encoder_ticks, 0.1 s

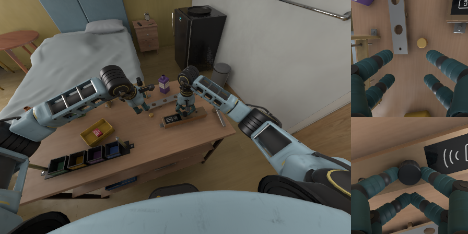R joints 53 22 -53 85 -127 104 142, 514 -117 55, 0 0 -100, 10 99 0, 21, tips 19 -18 130, 19 19 131, -19 6 126, -19 -4 126. L joints 69 40 -70 112 -123 85 -102, 517 93 150, 42 -13 -90, -90 -21 -38, 41, tips 19 28 131, 19 -28 131, -19 -28 131, -19 28 131. Torso joints 680. Base. Camera 126 -10 569, 57 -8 -82, -14 -99 0
2647,2301,1440,3011,603,3226,3669,21,19,-18,130,19,19,131,-19,6,126,-19,-4,126,2829,2499,1254,3324,650,3012,884,41,19,28,131,19,-28,131,-19,-28,131,-19,28,131,680,0,0,2048

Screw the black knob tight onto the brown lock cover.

2625,2298,1472,3019,580,3241,3857,6,19,1,122,19,-11,116,-19,-9,118,-19,9,118,2829,2498,1254,3323,650,3012,883,41,19,28,130,19,-28,131,-19,-28,131,-19,28,131,680,0,0,2048
